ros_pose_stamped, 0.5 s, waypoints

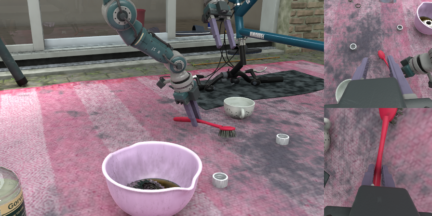R 188 48 46, 22 34 -91, -22 -89 -39, 16. L 257 107 294, 40 -51 -76, -70 -70 11, 40. Camera 478 -952 470, -36 87 -35, 92 38 0
right_pose: {position: {x: 0.1879, y: 0.0480, z: 0.0457}, orientation: {x: -0.969, y: 0.132, z: -0.086, w: 0.190}}
right_gripper: {position: 0.0157}
left_pose: {position: {x: 0.2574, y: 0.1068, z: 0.2938}, orientation: {x: 0.874, y: -0.341, z: 0.296, w: 0.178}}
left_gripper: {position: 0.0400}

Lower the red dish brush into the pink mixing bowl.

right_pose: {position: {x: 0.2203, y: -0.0227, z: 0.1189}, orientation: {x: -0.929, y: 0.298, z: -0.052, w: 0.214}}
right_gripper: {position: 0.0004}
left_pose: {position: {x: 0.2498, y: 0.0873, z: 0.2839}, orientation: {x: 0.856, y: -0.364, z: 0.316, w: 0.189}}
